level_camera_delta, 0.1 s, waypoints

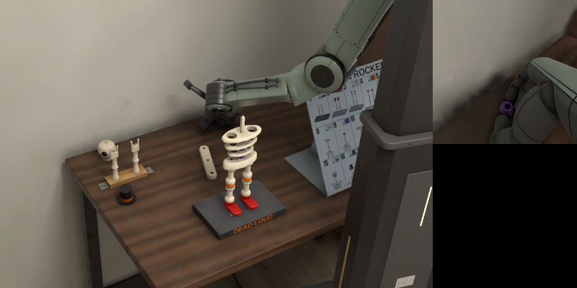R 23 1218 1748, -33 91 24, 59 0 81, 19, tips 22 30 128, 23 82 130, 8 52 90, -13 48 80. Base. Camera 1216, 2 60 80, 100 -3 0

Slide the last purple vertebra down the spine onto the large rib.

R500501500500500500492t500505500i501492500m500500499r500500500 B500500500
